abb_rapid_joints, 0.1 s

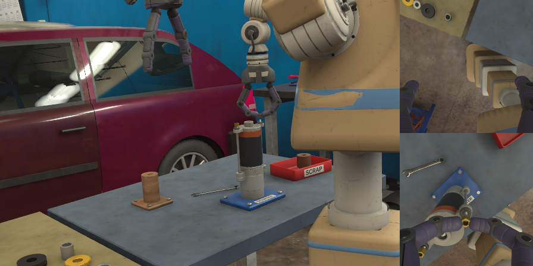R joints 122 38 -115 131 -70 15 -22, 302 -252 230, 0 1 -100, -93 -37 0, 7, tips 0 -13 129, 0 10 130. L joints 159 28 -122 115 -71 54 -102, 301 239 426, 0 0 -100, 0 -100 0, 126, tips 0 75 146, 0 -74 147. Torso joints 561. Base. Camera -159 1047 470, 44 -88 -19, -90 -43 -7
T_ROB_R: MoveAbsJ [121.6,38.4,-114.8,131.4,-70.3,14.9,-21.6], vmax, fine, tool0;
T_ROB_R: g_MoveTo 6.6;
T_ROB_R: Set_thumb [0.0,-12.8,129.3];
T_ROB_R: Set_index [0.0,10.4,129.9];
T_ROB_L: MoveAbsJ [158.8,28.4,-122.5,115.0,-71.1,54.3,-101.7], vmax, fine, tool0;
T_ROB_L: g_MoveTo 126.1;
T_ROB_L: Set_thumb [0.0,74.6,146.0];
T_ROB_L: Set_index [0.0,-74.1,146.5];
Set_torso [561.4];
Set_base [0.0,0.0,0.0];

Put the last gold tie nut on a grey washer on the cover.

T_ROB_R: MoveAbsJ [120.8,38.3,-115.1,131.3,-70.1,14.0,-21.7], vmax, fine, tool0;
T_ROB_R: g_MoveTo 0.0;
T_ROB_R: Set_thumb [0.0,-10.8,128.2];
T_ROB_R: Set_index [0.0,5.6,127.3];
Set_base [0.0,-0.1,0.0];
